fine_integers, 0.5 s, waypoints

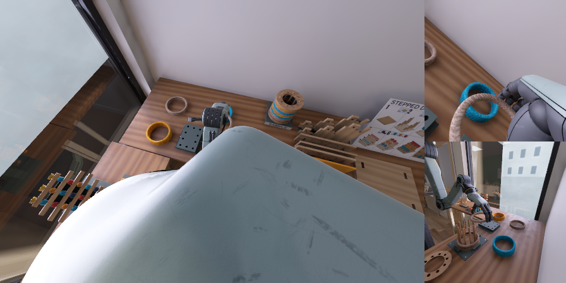R 278 -437 1005, -3 -6 -100, 33 -94 4, 115, tips 19 -28 138, 27 133 144, 5 134 145, -16 131 143. Base. Head -57 64. Camera 63 -52 1672, 24 -37 -90, -84 -54 0
27774,-43750,100470,30453,5200,-675,11520,1918,-2798,13830,2730,13339,14437,533,13431,14507,-1589,13140,14262,0,0,0,-9995,11189

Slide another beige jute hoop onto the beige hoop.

18173,-42226,100471,30493,4977,-1020,11520,1966,-2817,13839,2733,13205,14498,528,13351,14529,-1584,13138,14266,-1,0,-2,-9992,11189
